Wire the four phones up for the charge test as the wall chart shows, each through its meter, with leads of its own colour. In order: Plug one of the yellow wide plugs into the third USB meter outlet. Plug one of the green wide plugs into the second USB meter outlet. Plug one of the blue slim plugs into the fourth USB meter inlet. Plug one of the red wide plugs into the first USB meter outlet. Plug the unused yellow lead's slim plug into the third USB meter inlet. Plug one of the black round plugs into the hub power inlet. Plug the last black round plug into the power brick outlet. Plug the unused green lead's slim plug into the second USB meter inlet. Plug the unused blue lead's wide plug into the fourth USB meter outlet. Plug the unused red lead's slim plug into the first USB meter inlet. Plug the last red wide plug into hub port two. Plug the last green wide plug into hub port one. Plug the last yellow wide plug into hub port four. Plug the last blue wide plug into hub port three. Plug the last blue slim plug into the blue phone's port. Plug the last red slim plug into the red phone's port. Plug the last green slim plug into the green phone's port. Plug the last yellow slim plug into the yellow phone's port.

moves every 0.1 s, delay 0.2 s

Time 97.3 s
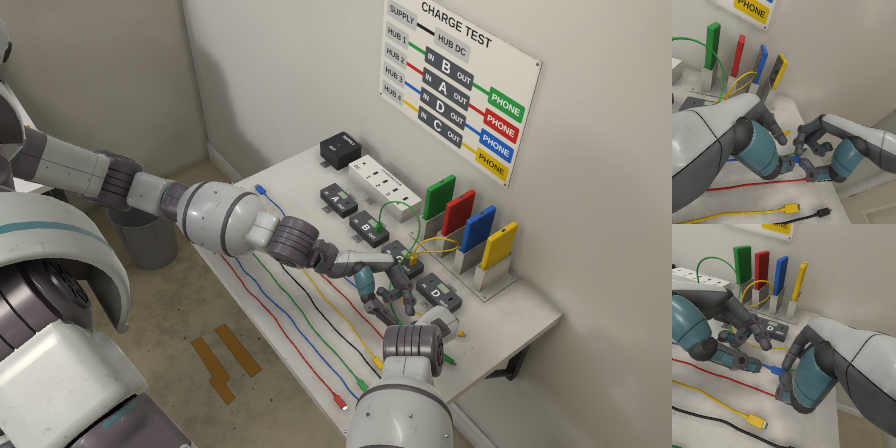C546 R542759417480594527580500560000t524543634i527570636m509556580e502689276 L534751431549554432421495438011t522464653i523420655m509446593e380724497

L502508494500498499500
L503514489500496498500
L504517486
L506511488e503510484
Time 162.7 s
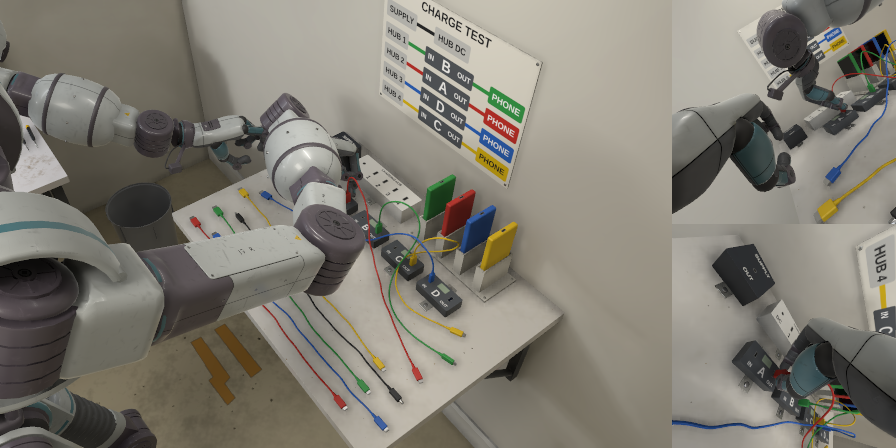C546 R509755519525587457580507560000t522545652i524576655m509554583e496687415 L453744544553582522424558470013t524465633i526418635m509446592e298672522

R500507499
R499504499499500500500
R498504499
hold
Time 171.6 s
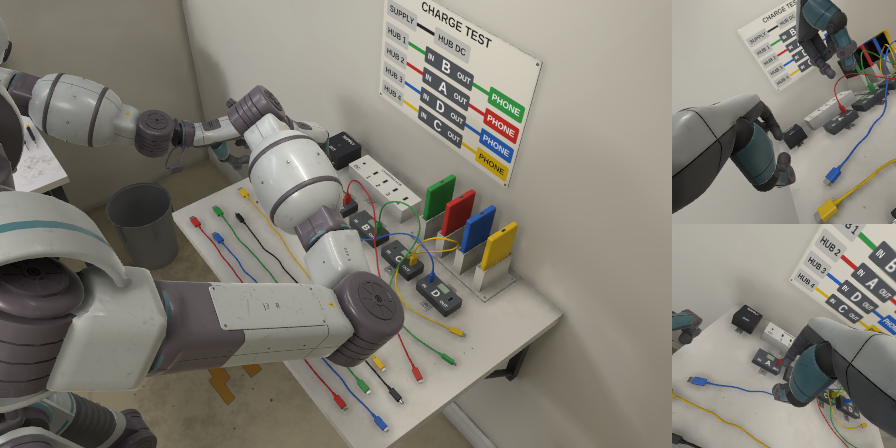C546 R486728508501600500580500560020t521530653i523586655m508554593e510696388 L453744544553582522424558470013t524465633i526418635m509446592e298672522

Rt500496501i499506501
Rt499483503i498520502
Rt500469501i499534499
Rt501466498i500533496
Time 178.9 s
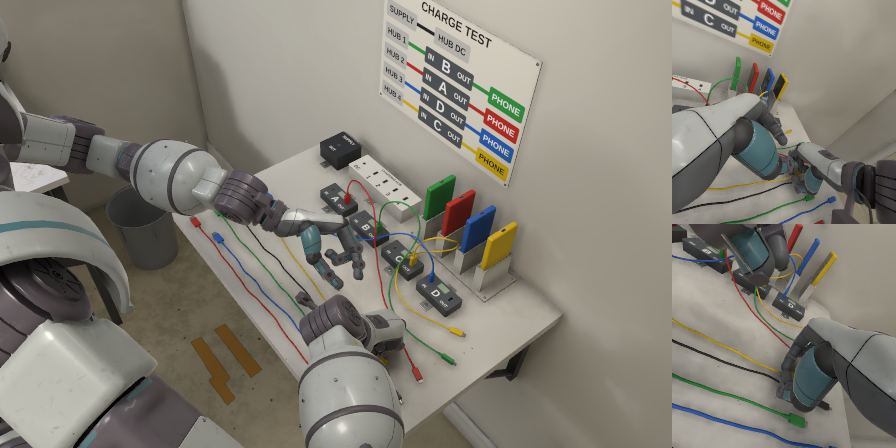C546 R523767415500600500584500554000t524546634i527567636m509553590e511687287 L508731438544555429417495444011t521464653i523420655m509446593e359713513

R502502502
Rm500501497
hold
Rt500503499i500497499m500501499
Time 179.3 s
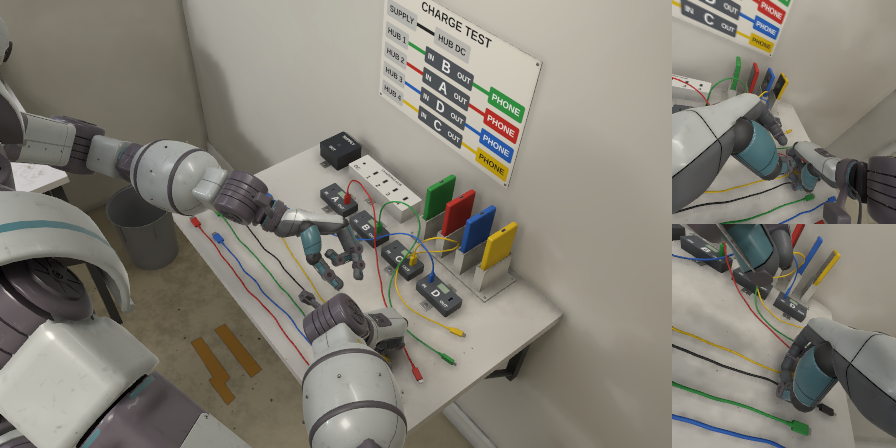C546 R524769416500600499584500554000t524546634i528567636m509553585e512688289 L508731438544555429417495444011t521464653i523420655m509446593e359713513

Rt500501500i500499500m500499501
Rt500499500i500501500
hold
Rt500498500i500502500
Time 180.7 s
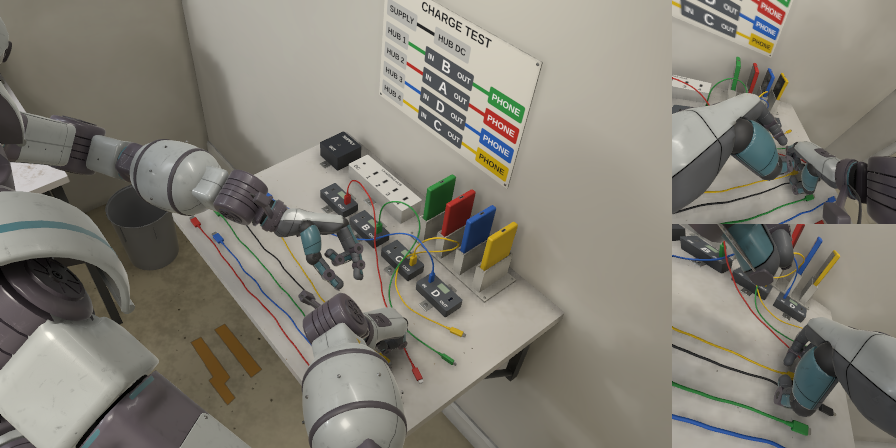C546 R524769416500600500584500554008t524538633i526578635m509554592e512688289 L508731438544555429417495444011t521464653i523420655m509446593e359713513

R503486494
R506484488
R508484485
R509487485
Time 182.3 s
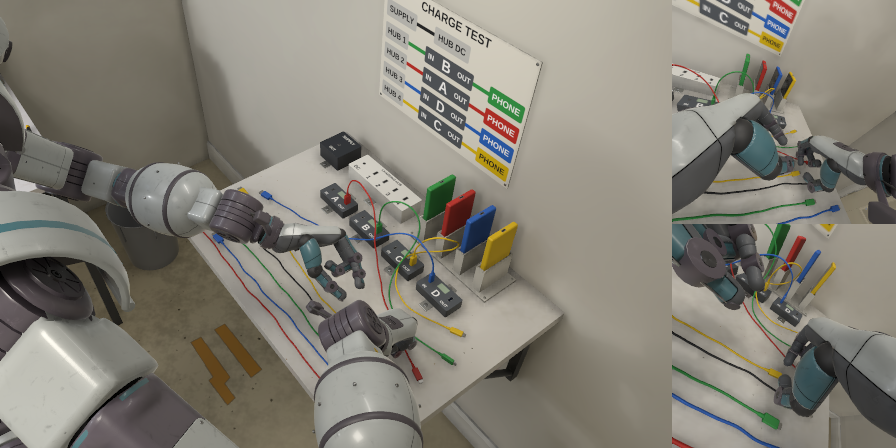C546 R528764411501600499573500568008t524538633i526578635m509554592e513678281 L509737434555555437427495432011t521464653i523420655m509446593e356726499

R500513501
R500510500
hold
R500501499
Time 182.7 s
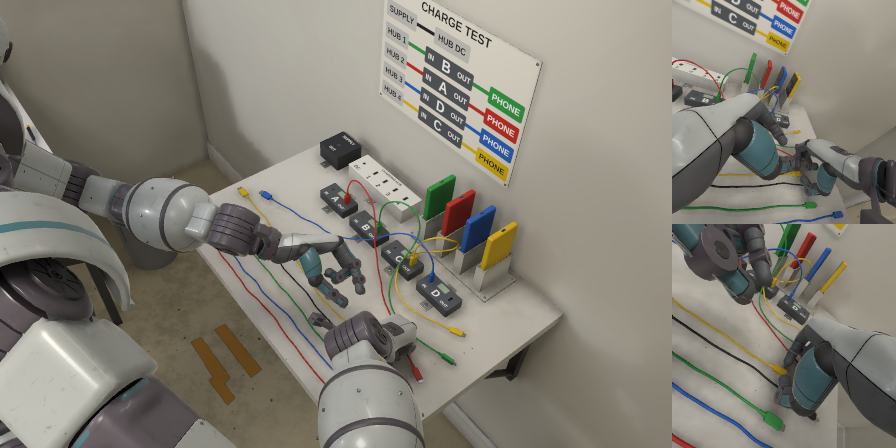C546 R528768411501600500571500570008t524538633i526578635m509554592e512680282 L509738434557555439429495429011t522464653i523420655m509446593e356729496

hold
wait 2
Rt500503500i500496500
Rt500505500i500495500
Ri500495500
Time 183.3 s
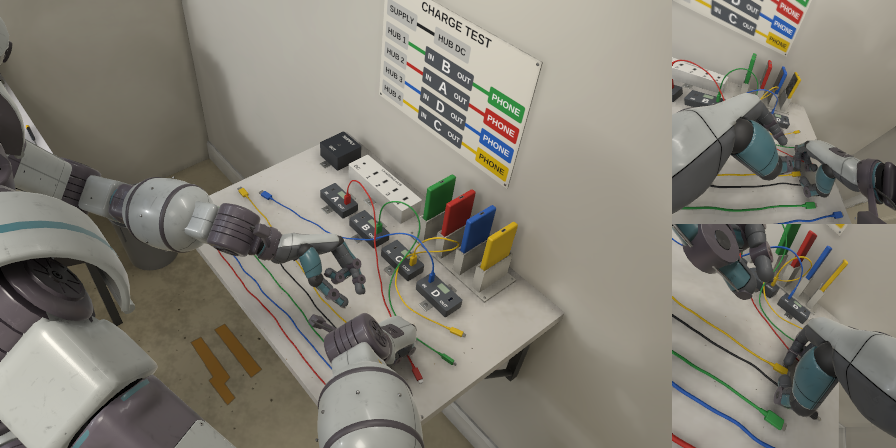C546 R528769411501600500571500570008t524538633i526578635m509554592e512680281 L509738434557555439429495429011t522464653i523420655m509446593e356729496

Rt500503500i501495500
Rt500502500i501495500
Rt500503500i501495500
Rt500499500i500499499
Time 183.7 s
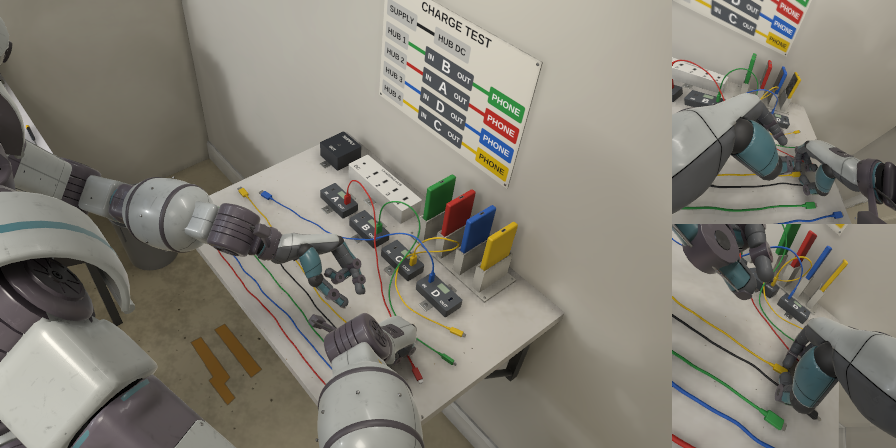C546 R528769411501600500571500570000t524543633i527572636m509554592e512680281 L509738433557555439429495429011t522464653i523420655m509446593e356729496

Rt501503498i501496497m500500498
Rt501506496i501494496m500499496
Rt501508496i501493496
R500498501t501509496i501492496m500500496
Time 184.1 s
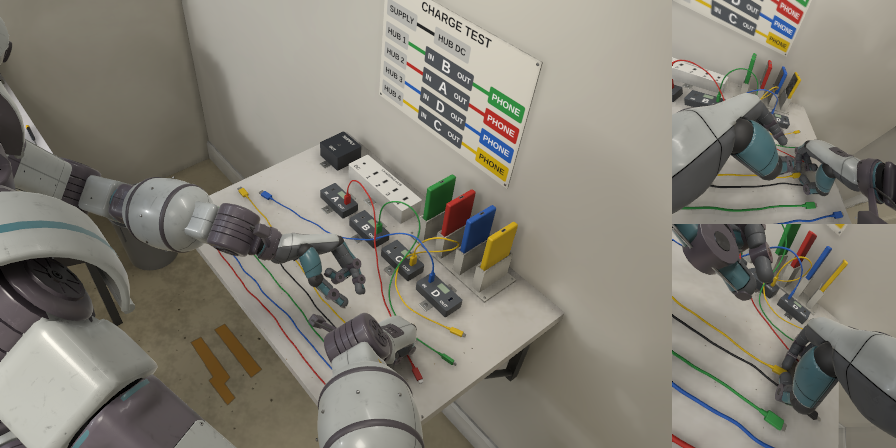C546 R528769411501600500571500570000t524542633i527570635m509554592e512680281 L509738434557555439429495429011t522464653i523420655m509446593e356729496

R500493501m500500496
R500489501502500502500m500500496
R499488500507500507500m500500496e501484490
R499488500510500511500 L505508495
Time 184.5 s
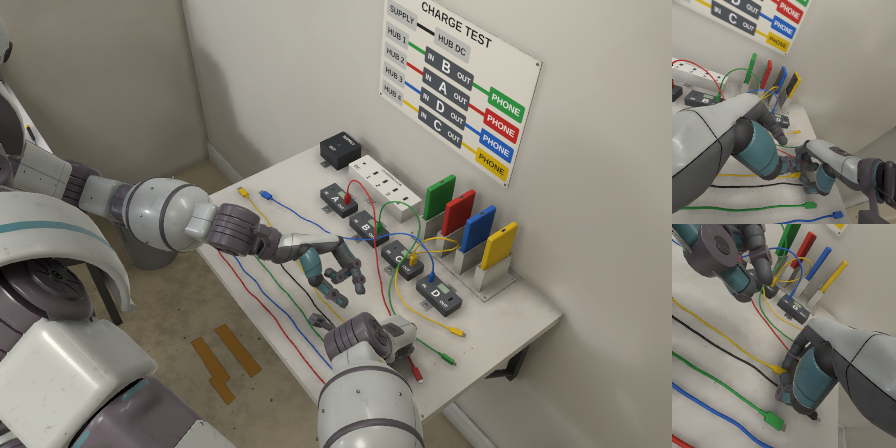C546 R528768411501600500571500570000t524543633i527570635m509554587e512680281 L509738434557555439429495429011t522464653i523420655m509446593e356729496

R500488500512500512500m500500496 L513521485
R499489500512499512500 L518530478500499500500
R499489500512499512500 L518530479e513517473
R500490500510500509500t502509496m500502498 L513521485e510510482
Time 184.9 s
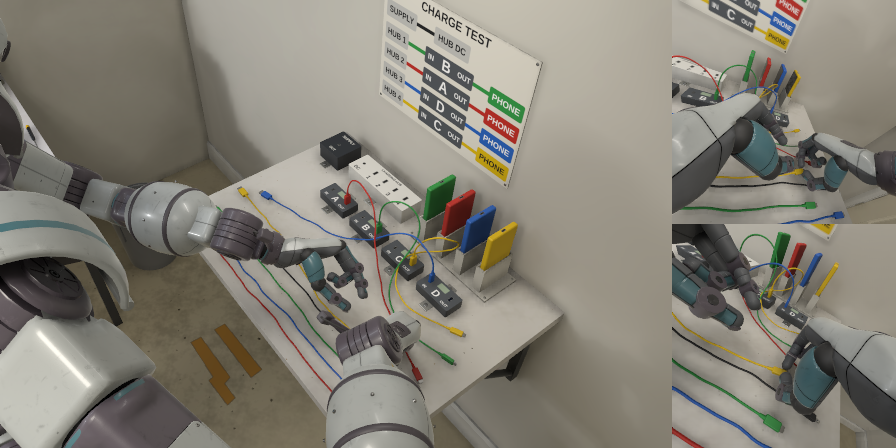C546 R527763412489599512571500570000t523543633i527570635m509554582e512674277 L511742431557555439429495429011t522464653i523420655m509446593e358730493

R500494501506500505500 L506510493
R500498501
hold
hold
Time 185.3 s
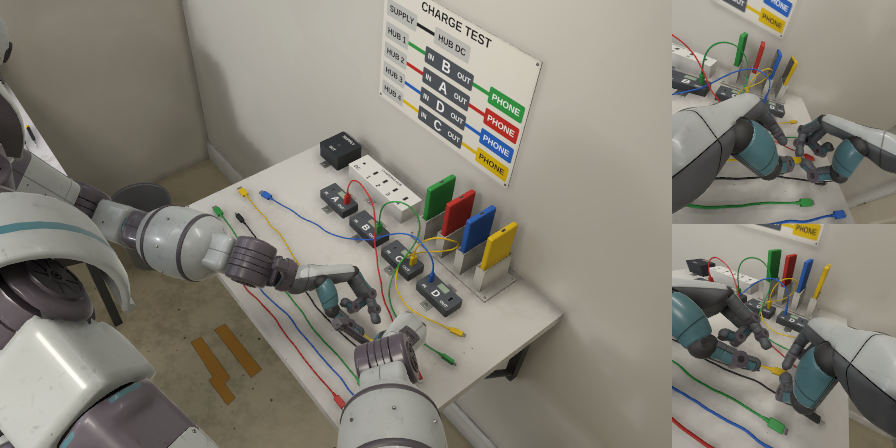C546 R527759412477594524571499571000t523543633i527570635m509555579e511669273 L517751425557555440430495429011t522464653i523420655m509446593e362735485

hold
L502508493499496498500
L503515487498492495500
L505517484498493496500
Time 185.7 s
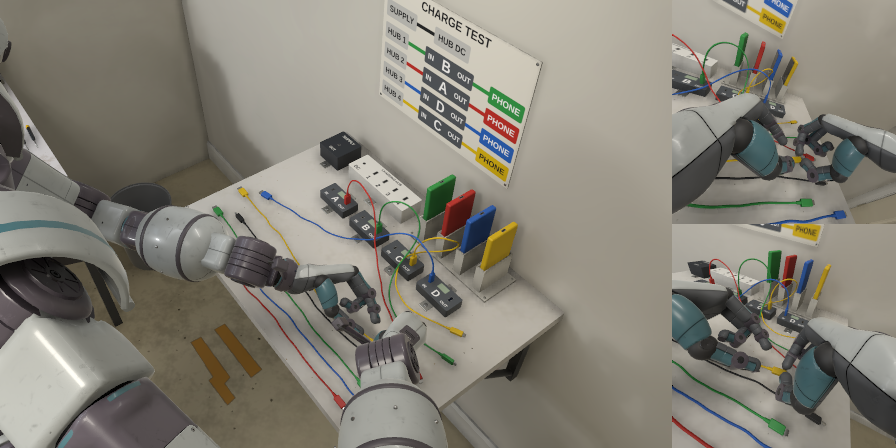C546 R527759413477594524571499571000t523543633i527570635m509556579e511669273 L516751425558555440430495429011t522464653i523420655m509446593e362735485

L507512488499496497500
L509508492500498499500
L506508495
L504502497
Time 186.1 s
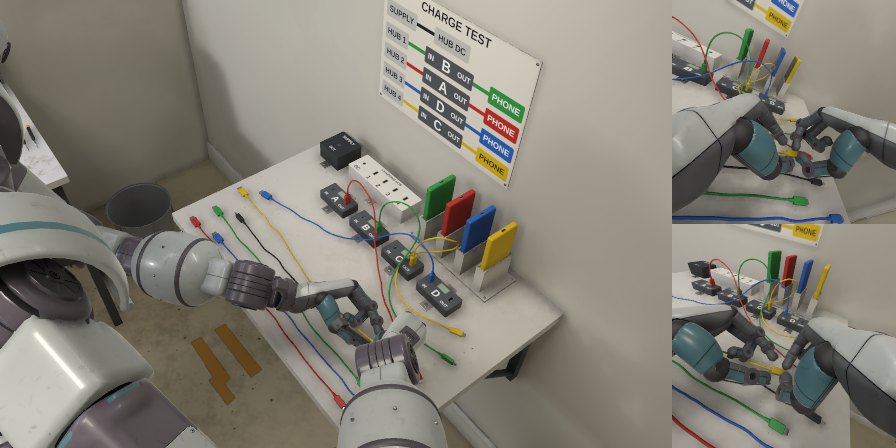C546 R527759412477594524571499571000t523543633i527570635m509556579e511669273 L519756420565551443435497424011t522464653i523420655m509446593e359742471

hold
hold
hold
hold
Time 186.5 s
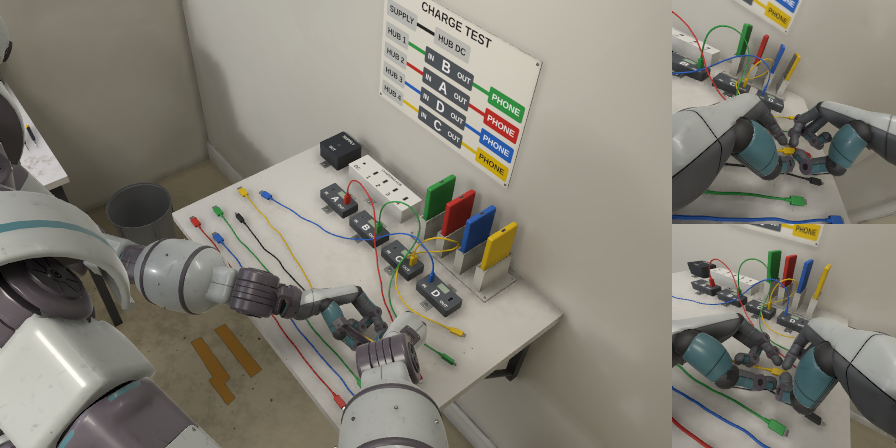C546 R527759413476594524571499571000t524543633i527570635m509556579e511669273 L521758418565551444436497423011t522464653i523420655m509446593e361743468

hold
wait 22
Ri501493497
hold
hold
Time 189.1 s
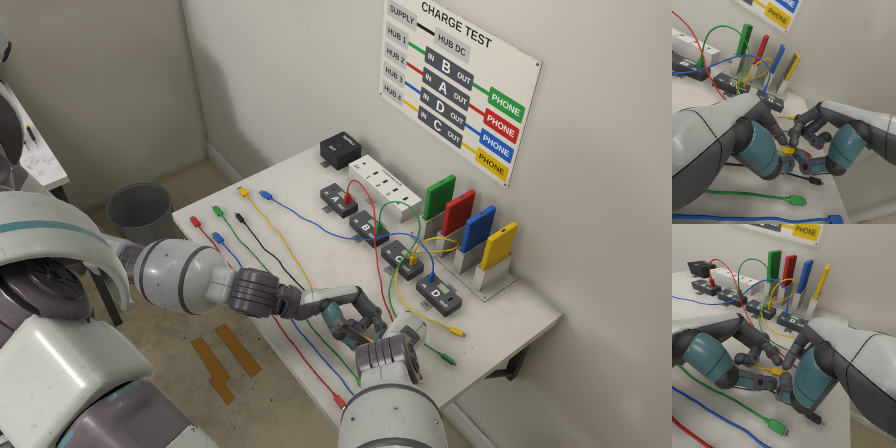C546 R527759413477594524571499571000t524543633i527570636m509556579e511669273 L521758418565551444436497423011t522464653i523420655m509446593e360743467

Lt500497500i500504500
Lt500496500i500505500
Lt500496500i501505500
Lt500496500i501505500
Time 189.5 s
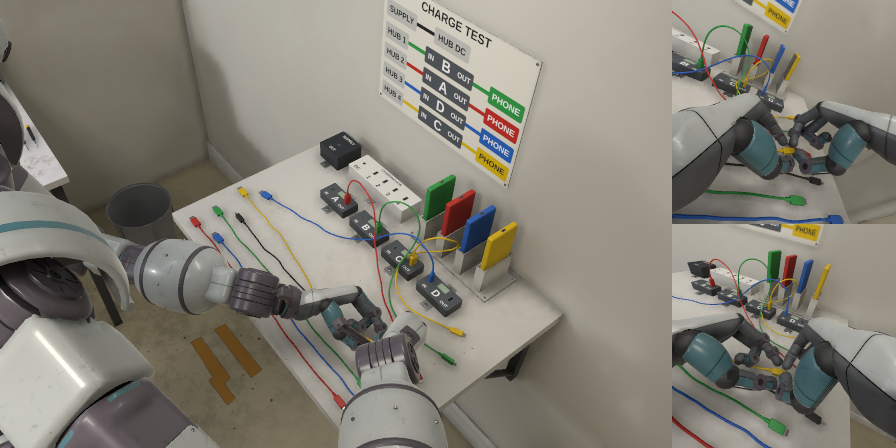C546 R527759413477594524571499571000t524543633i527570636m509556579e511669273 L521758418565551444436497423007t522462653i523423655m509446593e360743467

Lt500496500i501505500
Lt499496500i500505500
Lt500496500i499500500
Lt500497499i500505498m500500499
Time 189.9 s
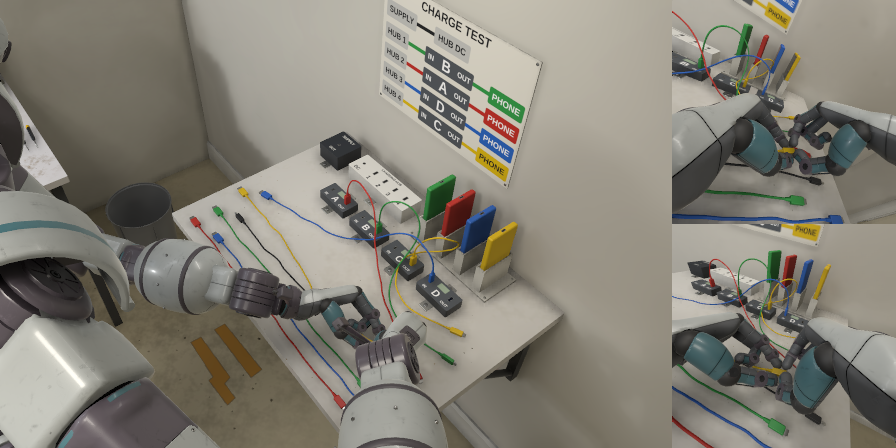C546 R527759413477594524571499571000t524543633i527570636m509556579e511669273 L521758418565551444436497423001t522458653i524427655m509446593e360743467

Lt501491497i502511496m500500497
Lt502486495i503517494m500501496
Lt502485495m500501496
Li503516494m500500496
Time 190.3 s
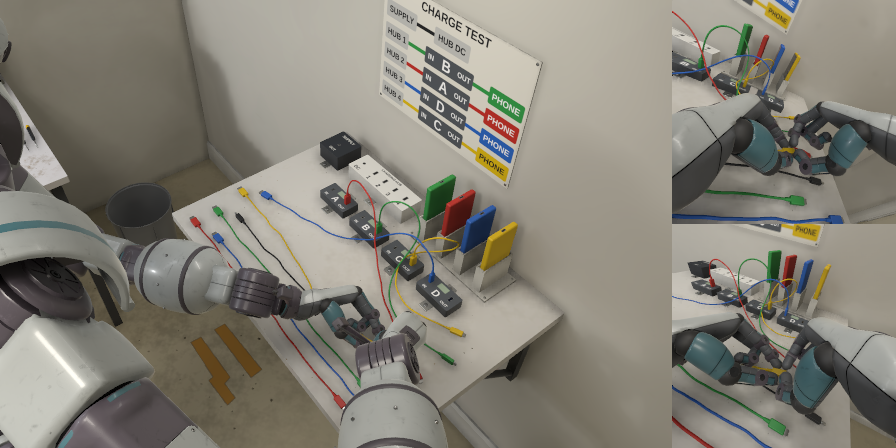C546 R527759413477594524571499571000t524543633i527570636m509556579e511669273 L521758418565551444436497423000t522456653i524428655m509446591e360743467

Lm500500496
Lm500500496
Lt503486496m500500496
Lt504486496
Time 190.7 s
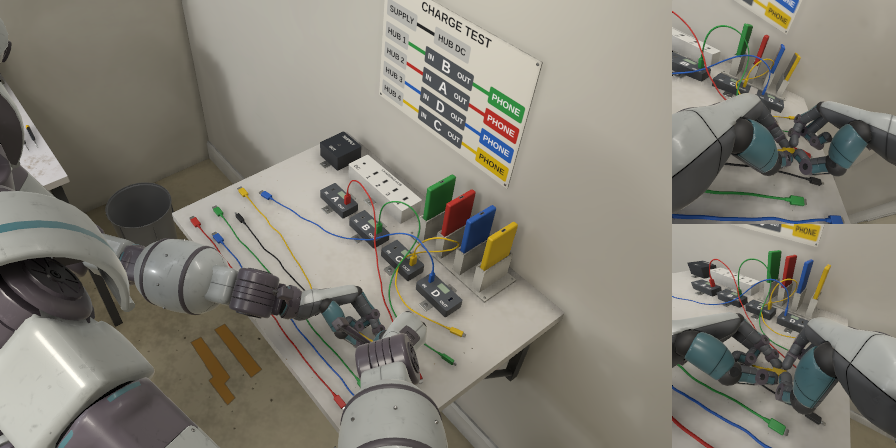C546 R527759413477594524571499571000t524543633i527570636m509556579e511669273 L521758418565551444436497423000t522456653i525429655m509446586e360743467

Lt505486496
Lt505486496
hold
hold
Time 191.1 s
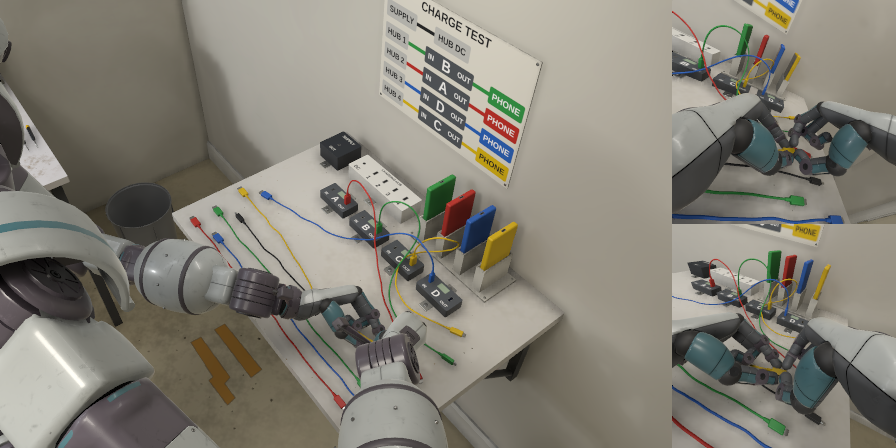C546 R527759413477594524571499571000t524543633i527570636m509556579e511669273 L521758418565551444436497423000t523456653i525429655m509446583e360743467

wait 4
Rt502506497i501494497
Rt500502499i500498499
R500499500t500499500i500501500
hold
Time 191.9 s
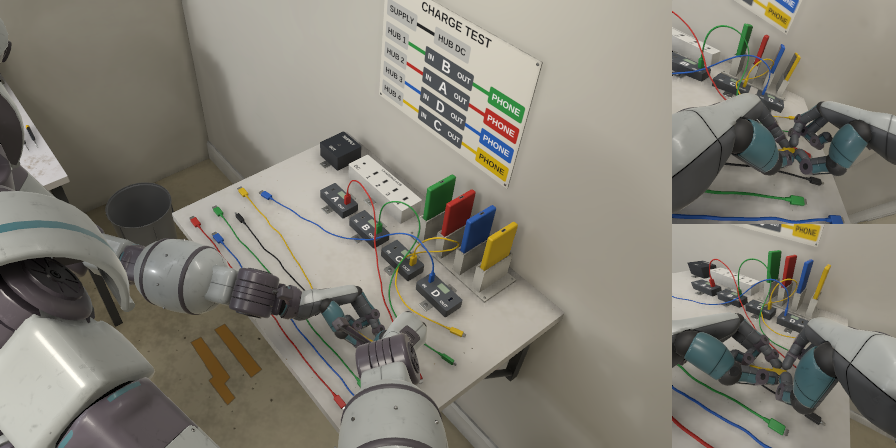C546 R527759413476594524571499571000t524543633i527570636m509556579e511669273 L521758418565551444436497423000t524456653i525429655m509446583e360743467

Rt500498500i500502500
Rt500498500i500502500m500500501
Rt500496500i499504500
Rt501493500i499508499m500499506
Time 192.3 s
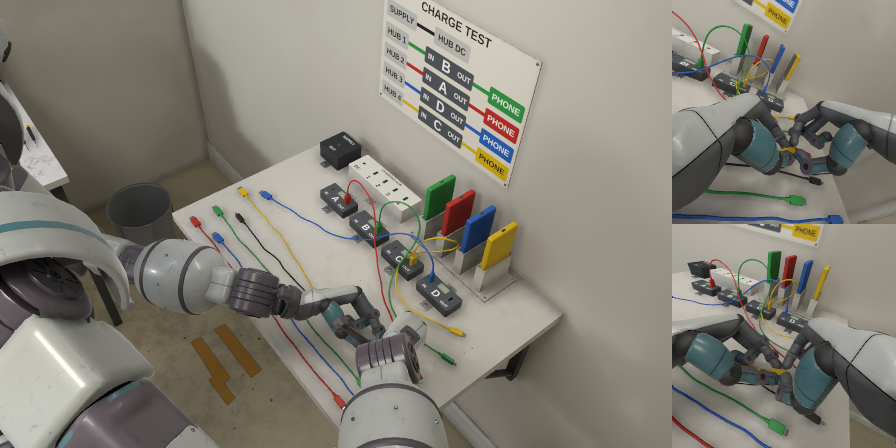C546 R527759413477594524571499571001t523542633i527572636m509556579e511669273 L521758418565551444436497423000t524456653i525429655m509446583e360743467

Rt501495500m500498509
Rm500499509
Rm499500507
hold
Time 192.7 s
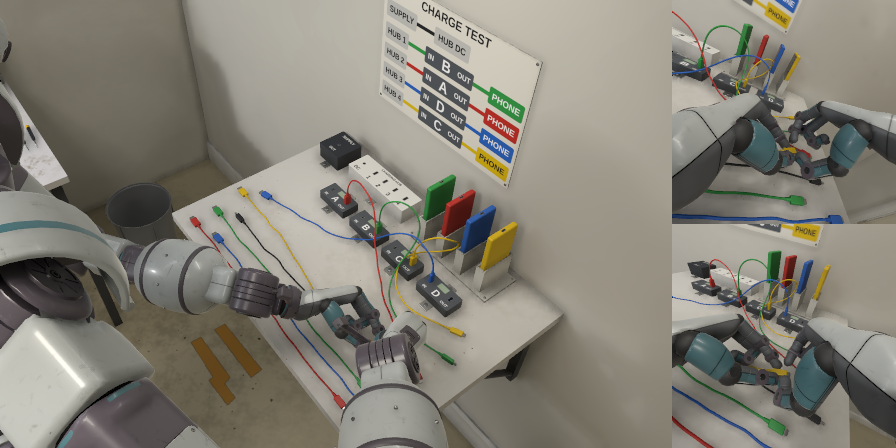C546 R527759413477594524571499571010t524536633i526579635m509554587e511669273 L521758418565551444436497423000t524457653i525429655m509446583e360743467

Rm500500503
R500499500t500500501
R502497499501500501500
R506488494503501504500
R512481487506500506500
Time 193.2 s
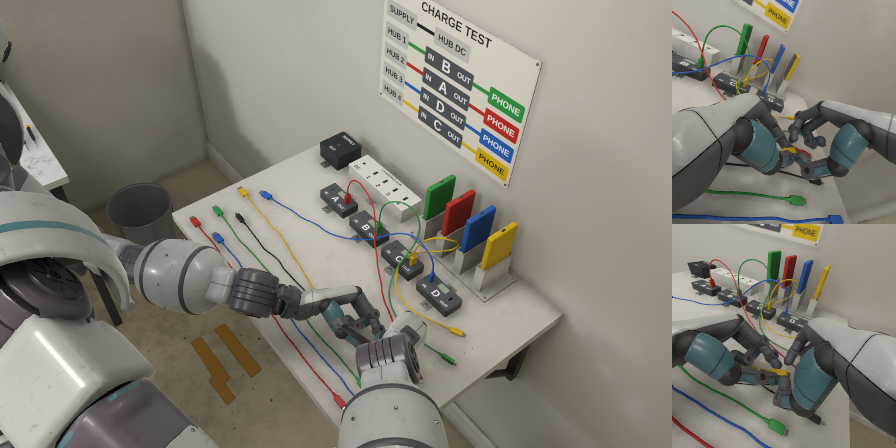C546 R527759413476594524571499571011t524536633i526580635m509554593e511669273 L521758418565551444436497423000t524457653i525429655m509446583e360743467

R519478480508500508500t500501500
R522482477509500508500
R517489484506500506500
hold
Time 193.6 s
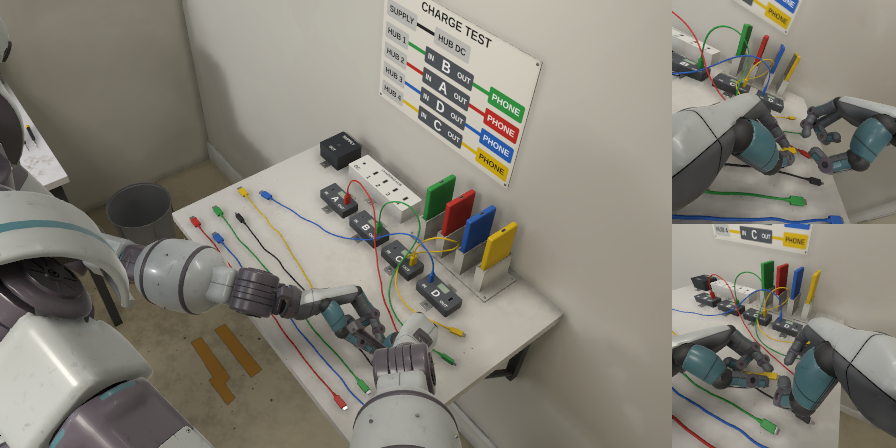C546 R531752408470590531571500571010t524536634i526580635m509554593e510661268 L521758418565551444436497423000t524457653i525429655m509446583e360743468

R501500500
hold
hold
hold
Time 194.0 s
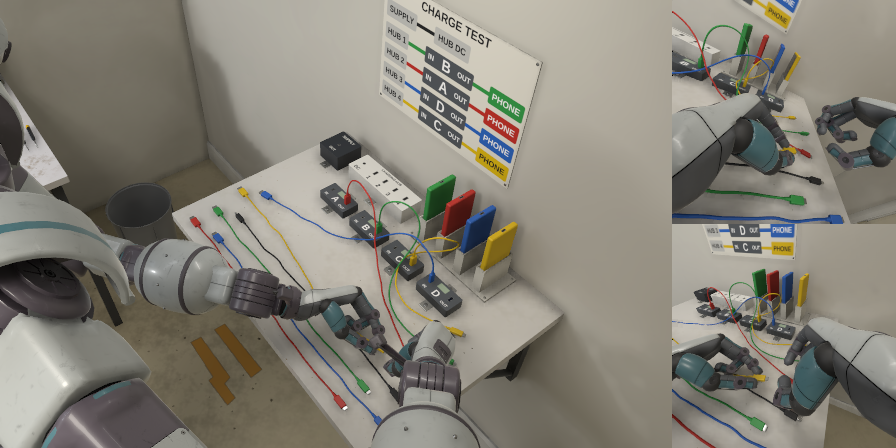C546 R535749405465587535571500571010t524537634i526580635m509554593e510656265 L521758418565551444436497423000t524457653i525429655m509446583e360743467

L500485508505501504500e512491522
L499469517510502509500
L500458524513503512500
L498460522513504514500e536474543
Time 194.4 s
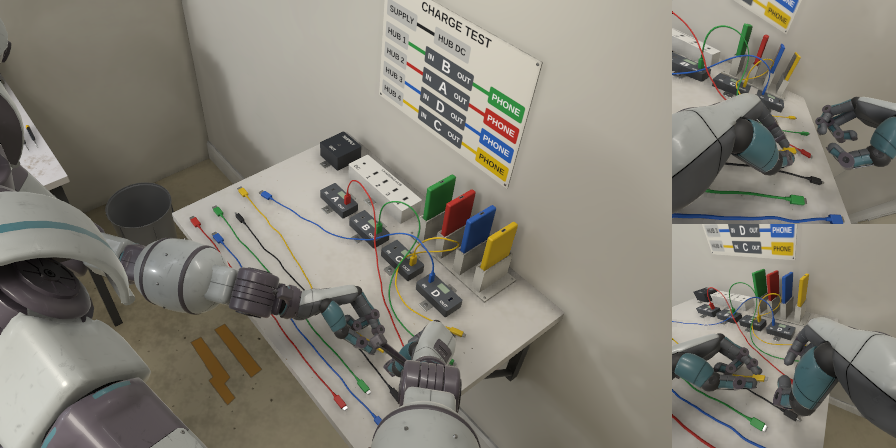C546 R535749404465587535571500571010t524537634i526580635m509554593e510656265 L520757419564553445436497423000t524457653i525429655m509446583e362742470

L499458523514504514500e540471541
L499457523514504514500e542469537
L501460524514504514500
L503465526515504515500
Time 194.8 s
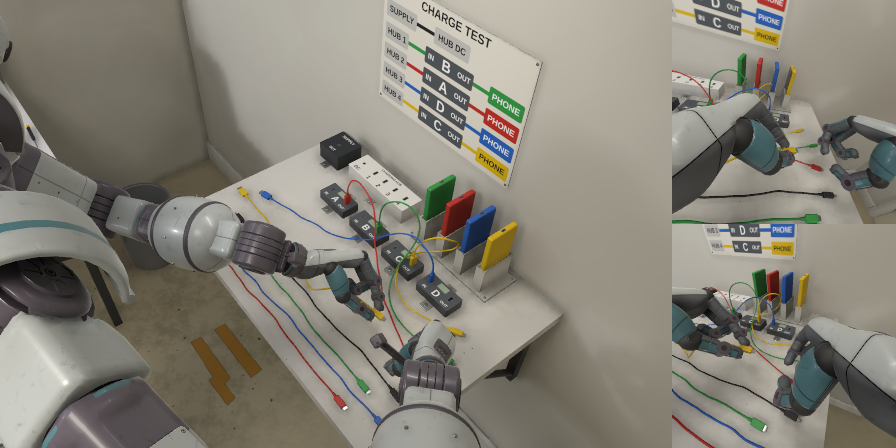C546 R535749405465587535571500571010t524537634i526580635m509554593e510656265 L519738430550575455433500426000t525457653i525429655m509446583e379730490

L507473530515504515500
L511480533514504514500e539466524
L515489537514504514500e535466522
L518494540514503514500e532467518
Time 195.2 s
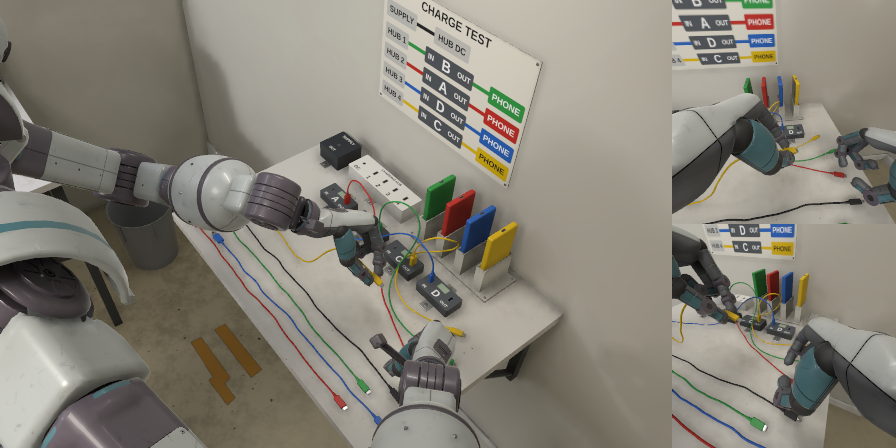C546 R535749405465587535571500571010t524537634i526580635m509554593e510656265 L520727440534588468430501429000t525457653i525429655m509446583e391721498

L519496541514503514500e530468514
R499499500500501499500 L519498540514503513500e528469512
R493493499501501494500 L518499538514503512500
R488485500502501489500 L517499536513503512500
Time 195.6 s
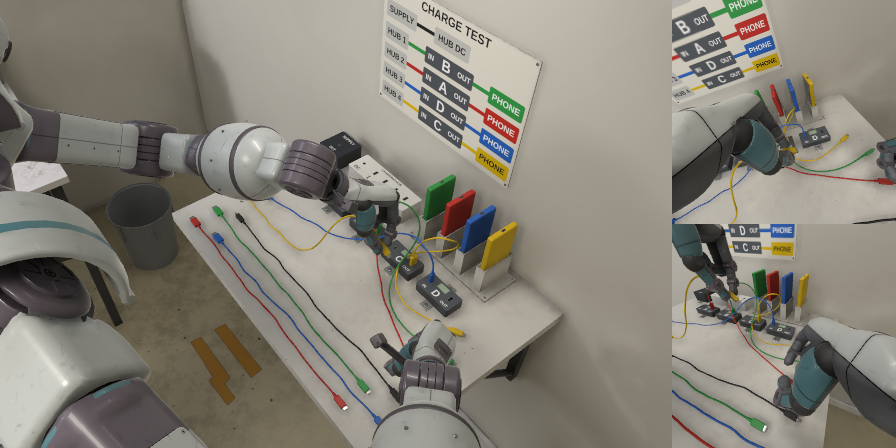C546 R535749405465587535571500571010t524537634i526580635m509554593e510656265 L526724457515598484426501432000t525457653i525429655m509446583e404707505

R486481501502501485500 L516500535513503512500
R489483504502501483500 L516503534513503512500
R494487507502501481500 L515510529513503512500
R499492511503501481500 L513519522513503512500e522483497
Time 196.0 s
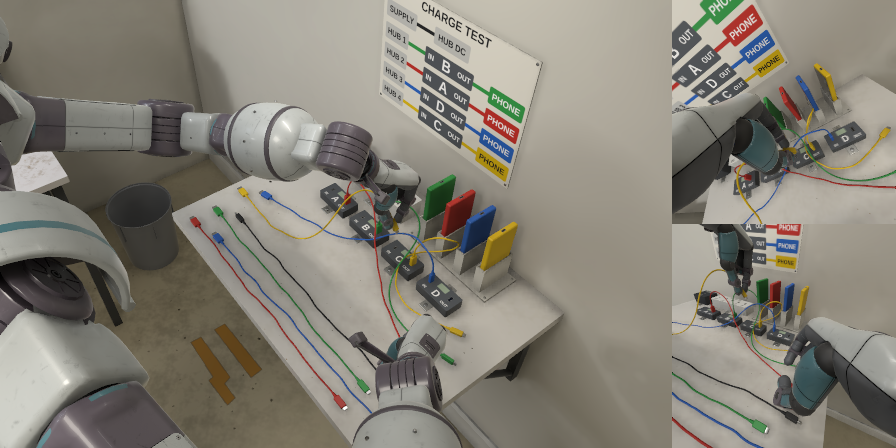C546 R532744405477590537571489570010t524537634i526580635m509554593e507655262 L532724473497600502423499436000t525457653i525429655m509446583e414697508

R505497515503501481500e493528503 L509530513514503512500
R511502518503501481500 L506538506515504512500
R514505521503501481500 L503542499513504511500
R516508522503502480500 L502543498511503510500
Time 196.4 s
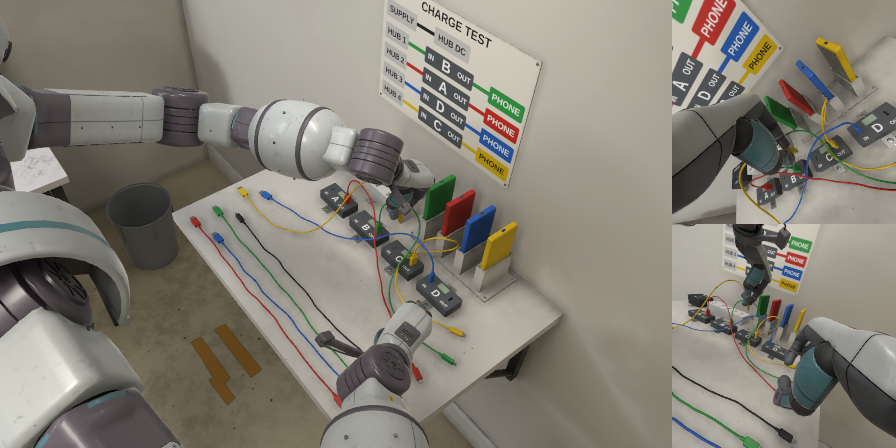C546 R532741409502591540566469568010t524537634i526580635m509554593e504662261 L536731483480596521421497439000t525457653i525429655m509446583e423690507

R517509522503502481500 L501536498507501506500
R516510520502502482500 L500527498e504506491
R512507515502501487500 L499516499501501500500
hold
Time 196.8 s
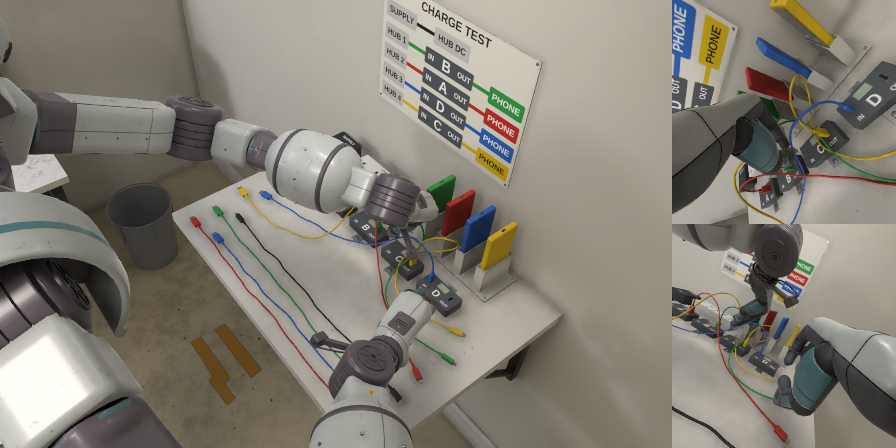C546 R539743418526586544557450565010t524537634i526580635m509554593e500679266 L537748484468588536419494441000t525457653i525429655m509446583e429692499

R501501501500500498500
hold
hold
hold
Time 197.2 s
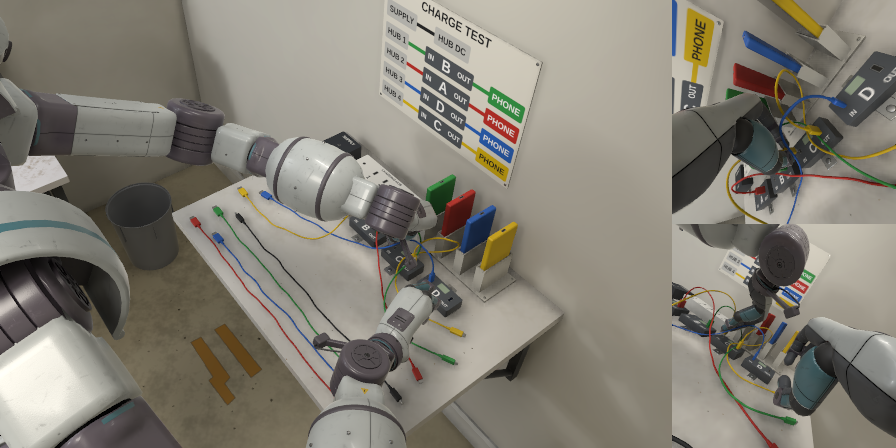C546 R542744422536582545551442564010t524537634i526580635m509554593e498686269 L537752484468587537419495442000t525457653i525429655m509446583e429693499

hold
hold
L500500501500499500500
L501502502498497500500
L502503502497496500500
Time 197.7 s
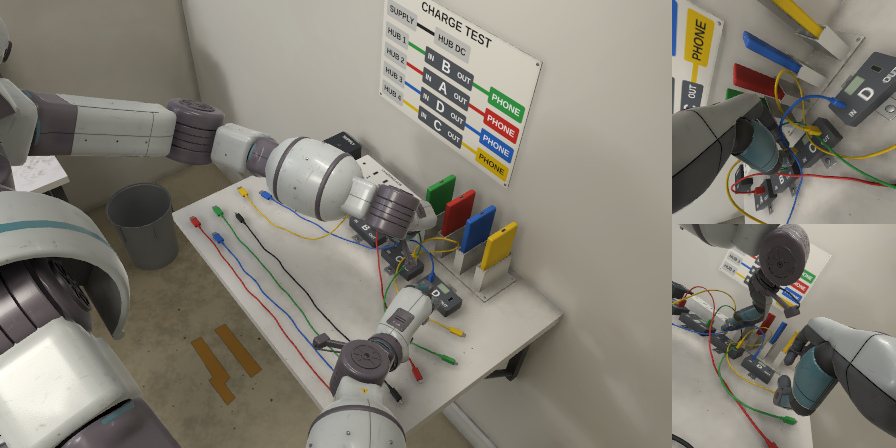C546 R542745422536582544551443564010t524537634i526580635m509554593e498686269 L537752484468587537419495442000t525457653i525429655m509446583e429693499

L502504502497497500500
L501503501
L499503500
L498502499
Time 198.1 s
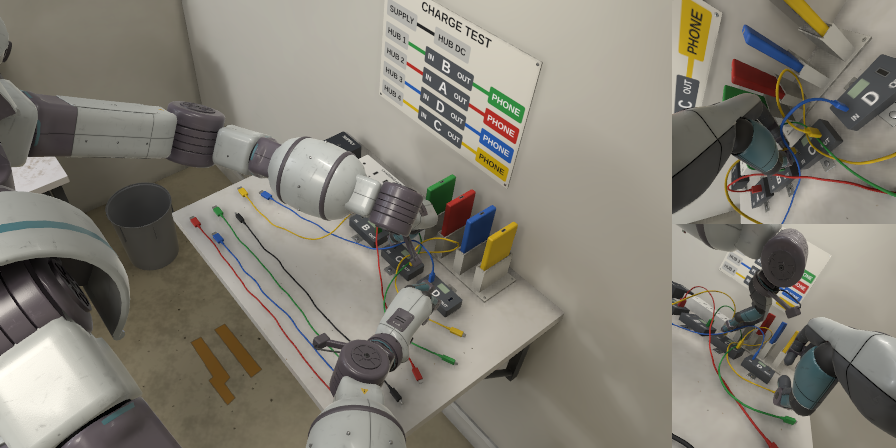C546 R543745422536582544551443564010t524537634i526580635m509554593e498686269 L537753484466589532422493438000t525457653i525429655m509446583e429694498

L498501498
L497501498
L497501498
hold
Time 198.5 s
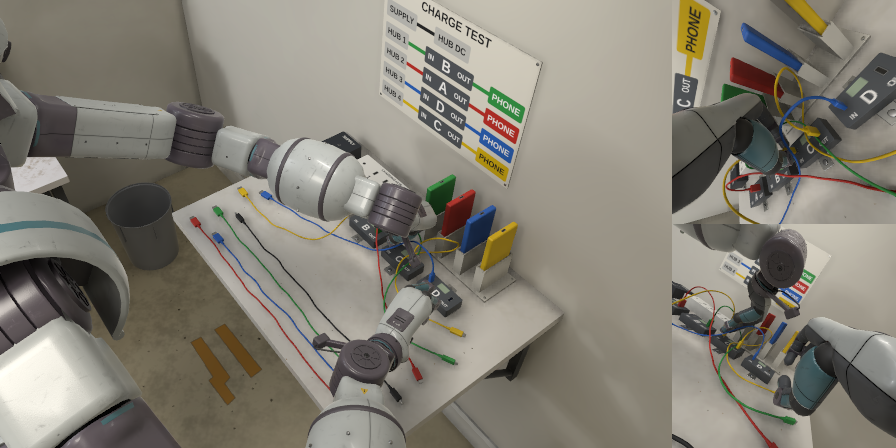C546 R542744422536582544551443564010t524537634i526580635m509554593e498686269 L537753484467589532422493438000t525457653i525429655m509446583e429694498

L499501499500503501500
L499501499500505501500
L501502500500504500500
L502502502
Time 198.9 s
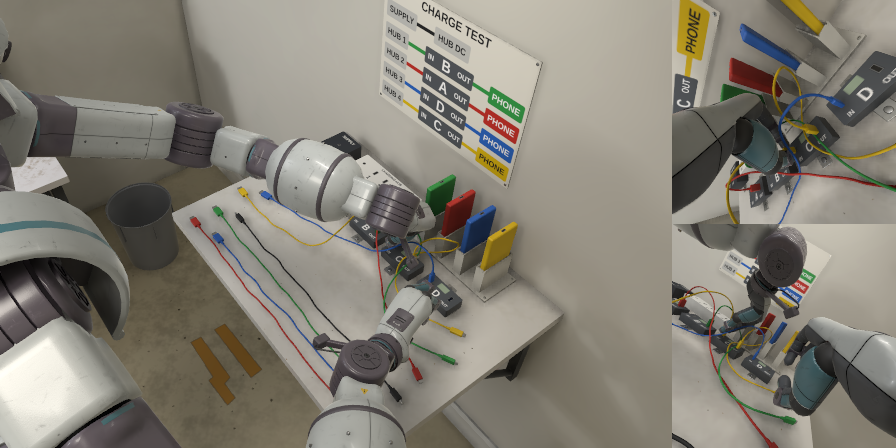C546 R542745422536582544551443564010t524537634i526580635m509554593e498686269 L536754483467588533420493440000t525457653i525429654m509446583e428694498

L503502503500495500500
L503503503500490500500
L502503501500494500500
L499503500500502500500
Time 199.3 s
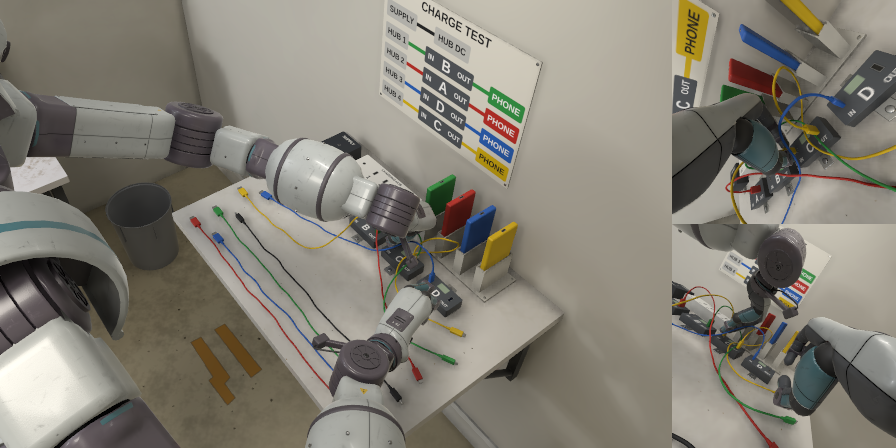C546 R542744421536582544551443564010t524537634i526580635m509554593e498686269 L537754484466588532423493437000t524457653i525429654m509446583e430695497

hold
hold
hold
L500503500
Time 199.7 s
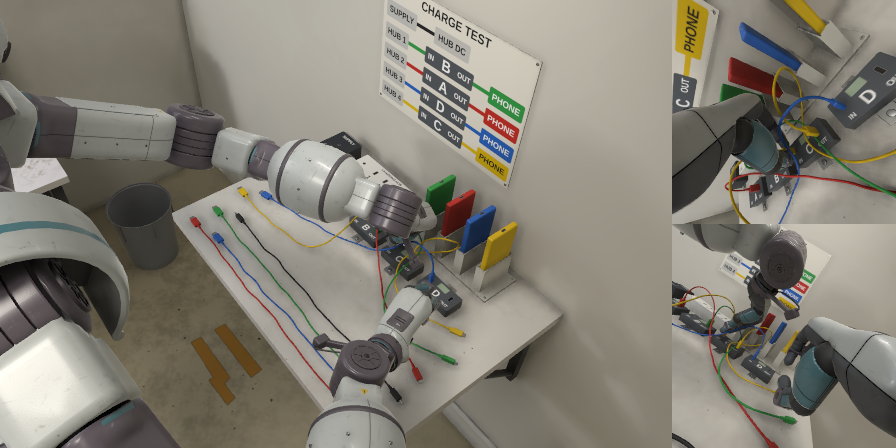C546 R542744422536582544551443564010t524537634i526580635m509554593e498686269 L537754484467588532422493438000t524457653i525429654m509446583e429695497

hold
hold
hold
L500503500500502500500
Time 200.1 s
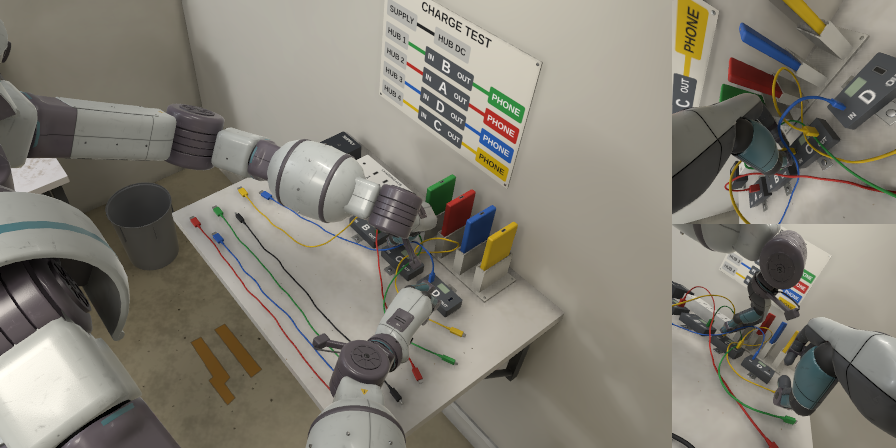C546 R542745421536582544551443564010t524537634i526580635m509554593e498686269 L537754484467588533422493438000t524457653i525429654m509446583e429695497

hold
L500504500500500500500
L500504500500498500500
L500504499500501500500
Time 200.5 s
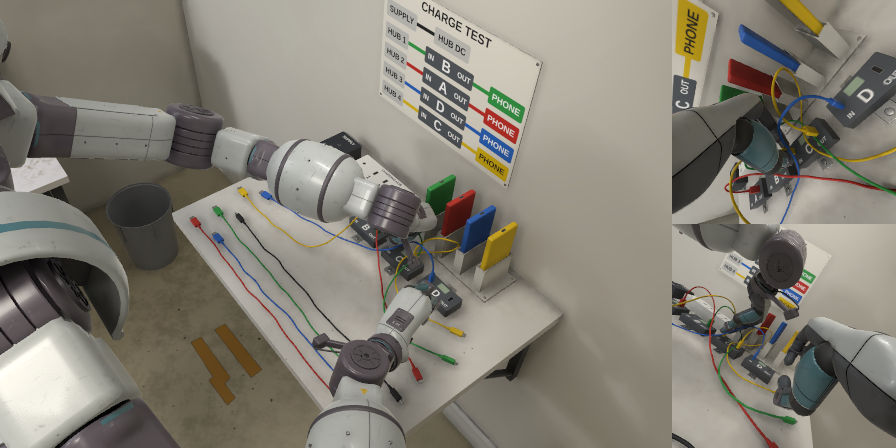C546 R542745421536582544551443564010t524537634i526580635m509554593e498686269 L537754484467588533421493440000t524457653i525429654m509446583e429695497

L499505499500504500500
hold
L499506501500499501500
L499506500
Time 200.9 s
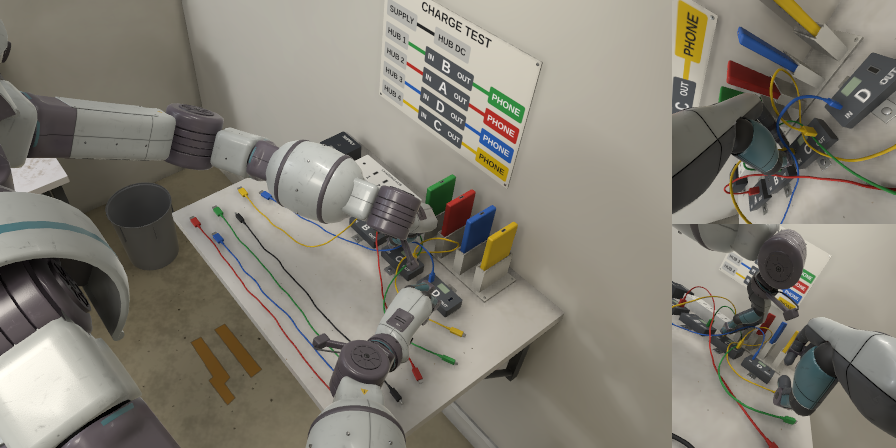C546 R542744421536582545551443564010t524537634i526580635m509554593e498686269 L537754483468588534419493441000t524457653i525429654m509446583e429695497

L499507500
L498506500499500500500
L498506501e498499502
Le500497502
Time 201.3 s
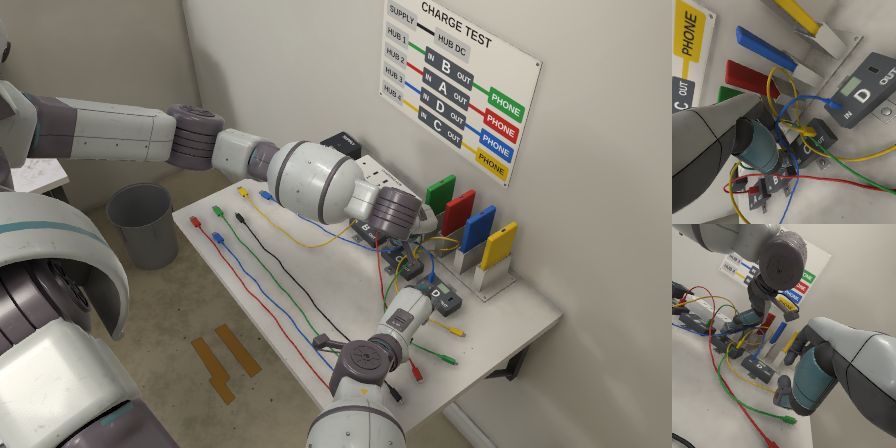C546 R542745421536582544551443564010t524537634i526580635m509554593e498686269 L537755483467588534420493440000t525457653i525429654m509446583e429695497

hold
L499502500500500500500
hold
L500502500
